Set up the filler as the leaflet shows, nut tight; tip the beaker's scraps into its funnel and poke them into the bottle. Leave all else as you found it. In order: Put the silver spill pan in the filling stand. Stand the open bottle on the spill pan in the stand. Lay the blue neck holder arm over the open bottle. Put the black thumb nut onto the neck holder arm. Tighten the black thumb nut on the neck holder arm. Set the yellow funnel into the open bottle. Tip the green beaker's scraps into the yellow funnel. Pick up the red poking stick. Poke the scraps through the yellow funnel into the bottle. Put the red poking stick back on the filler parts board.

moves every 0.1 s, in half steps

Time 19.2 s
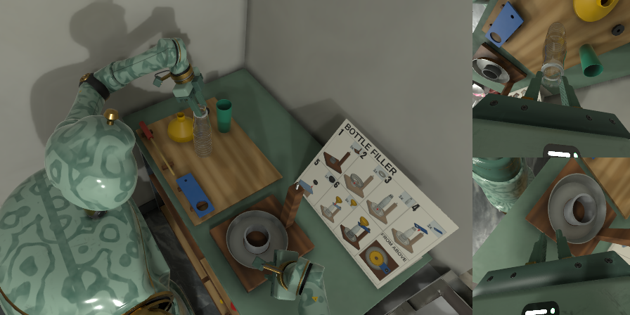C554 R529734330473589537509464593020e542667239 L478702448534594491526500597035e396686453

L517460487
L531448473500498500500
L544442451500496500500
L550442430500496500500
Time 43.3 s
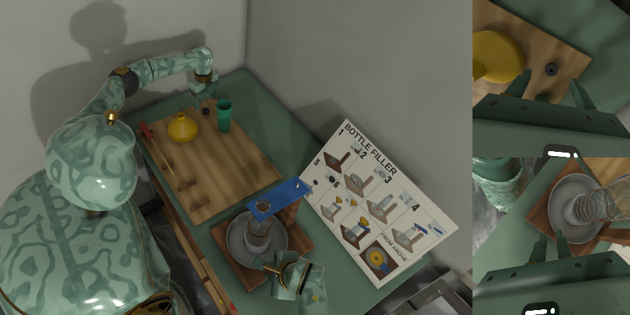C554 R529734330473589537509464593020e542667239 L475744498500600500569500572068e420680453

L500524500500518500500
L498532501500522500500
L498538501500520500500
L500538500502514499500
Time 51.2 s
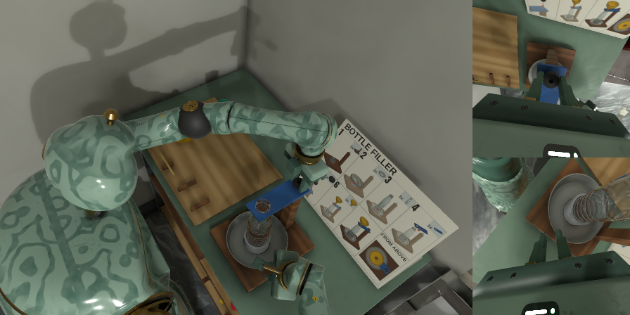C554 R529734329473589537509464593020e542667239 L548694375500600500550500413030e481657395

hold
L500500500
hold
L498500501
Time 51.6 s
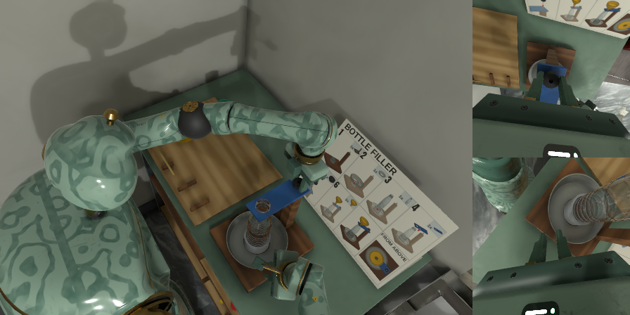C554 R529735330473589537509464593020e542667239 L548694375500600500550500413030e481657395

hold
hold
hold
L498500501500506500500
L498500501500542500500
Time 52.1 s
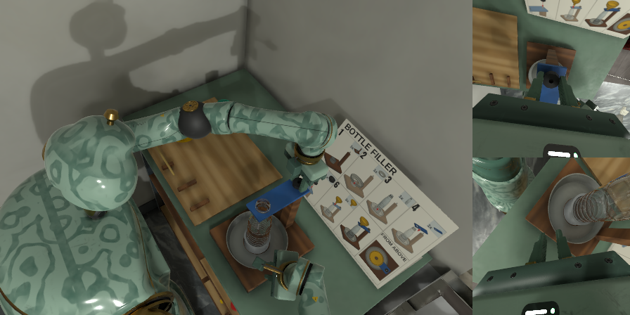C554 R530734330473589537509464593020e542667239 L548694375500600500549500413030e481657395

L498500501500580500500
L498500501500600500500
L498500501500602500500
L498498501500602500500
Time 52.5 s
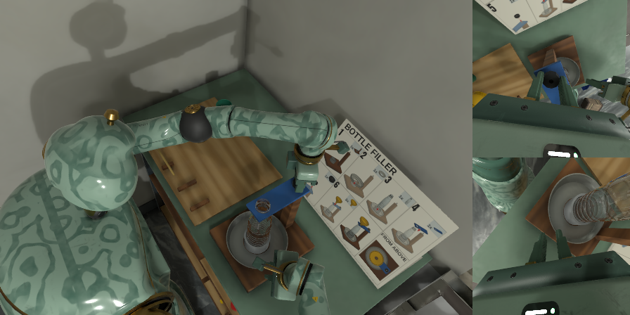C554 R530734330473589537509464593020e542667239 L548694375500600500485500401030e481660395

L498498501500602500500
L498498501500602500500
L498498501500596500500
L498498501500562500500
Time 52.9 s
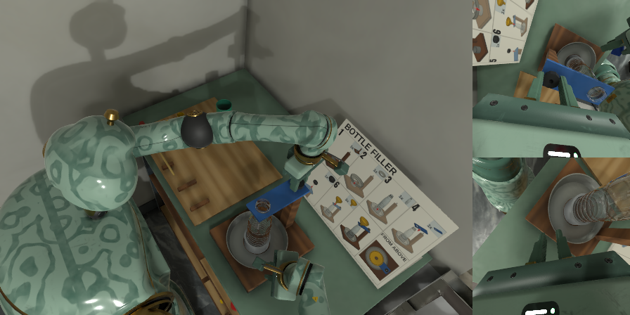C554 R530734330473589537509464593020e542667239 L548694375500600500423500436030e482664393

hold
hold
hold
L498498501500494500510
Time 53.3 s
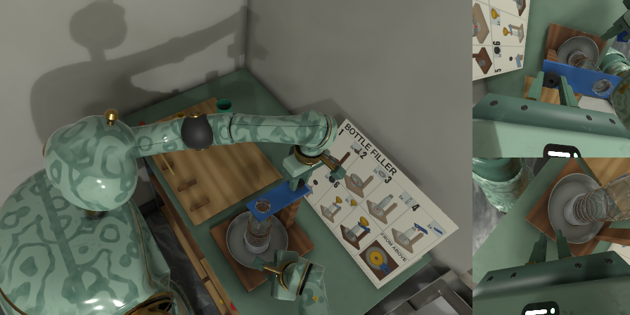C554 R530734330473589537509464593020e542667239 L548694375500600500417500445030e482664393

L498498501500482500500
L498498501500446500500
L499500498500412500500
L499500498500396500500
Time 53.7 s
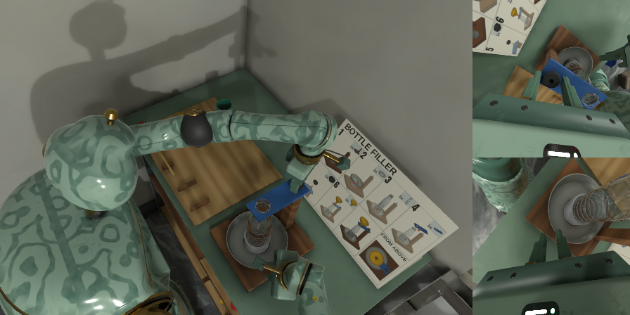C554 R530734330473589537509464593020e542667239 L548694376500600500442500419040e482662394

L498500501500392500500
L498498501500392500500
L498498501500392500500e494476507
L500498500500390500500
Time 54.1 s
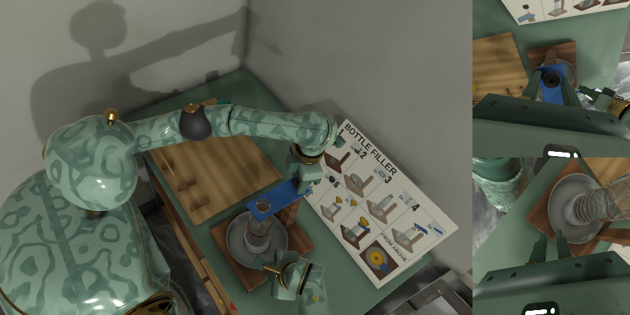C554 R530735330473589537509464593020e542667239 L548694376500600500528500404040e481659395

L500500500500390500500
L497500499500392500500
L498498501500392500500
L498498501499392498500
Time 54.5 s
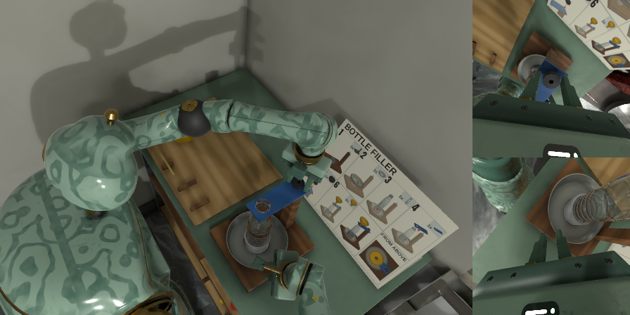C554 R530734330473589537509464593020e542667239 L548694375499600500583500445040e480655395

L500498500499392498500
L498500501500392500500e495476498
L499498498500392500500
L498498501500392500500e499494498
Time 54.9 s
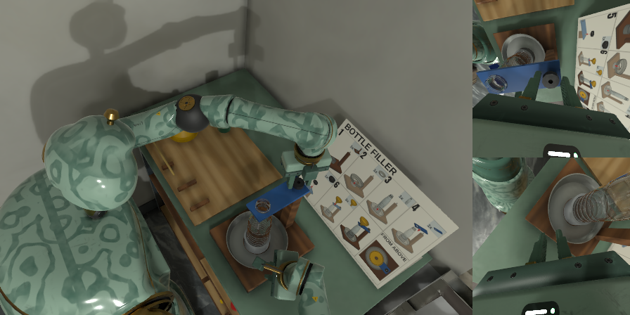C554 R530734330473589537509464593020e542667239 L548694375500600500595500531040e479651395

L498498501498392501500
L498500501498392501500e502502499
L499498498500390500500
L497500499500392500500e499502503
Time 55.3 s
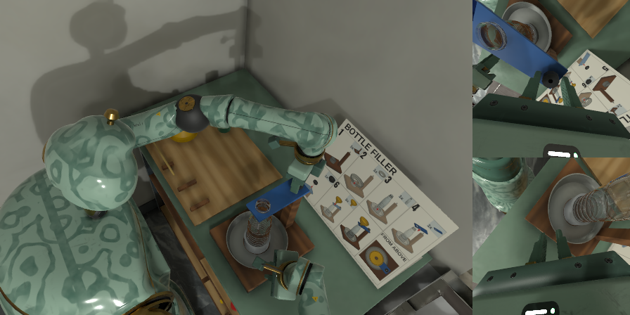C554 R530734330473589537509464593020e542667239 L548694375500600500544500590040e479650395

L498498501500392500500
L498500501500392500500e501506502
L500500500500392500500
L500500500500390500500e500502500
